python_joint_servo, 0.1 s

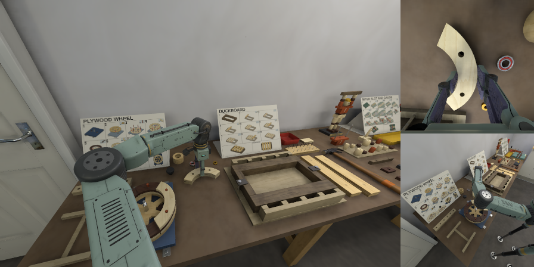R joints -34 105 91 94 -105 -88 26, 743 -131 34, -1 0 -100, 100 7 -1, 40. Torso joints 579. Base. Camera 245 -19 534, 85 -19 -49, -21 -98 0
arm.servo_j([-0.589, 1.825, 1.596, 1.647, -1.827, -1.529, 0.447])
arm.gripper.move(0.040)
torso.move(0.579)
base.move(0.000, 0.000, 0.000)

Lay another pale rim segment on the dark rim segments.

arm.servo_j([-0.610, 1.880, 1.551, 1.635, -1.885, -1.571, 0.435])
arm.gripper.move(0.030)
